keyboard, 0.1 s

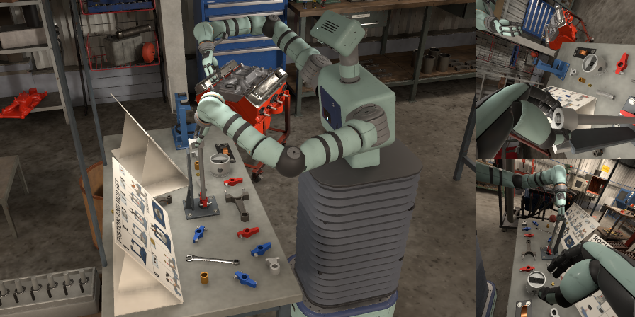R -95 737 1781, 44 88 -18, -37 0 -93, 25, tips 13 20 105, 20 58 105, 6 58 106. L -150 798 1387, -35 94 -4, 10 -1 -100, 19, tips 12 -21 104, 21 -54 105, 5 -51 105. Base. Camera 1074, -1 53 85, 100 2 0

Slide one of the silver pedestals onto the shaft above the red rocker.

L> f2 x15
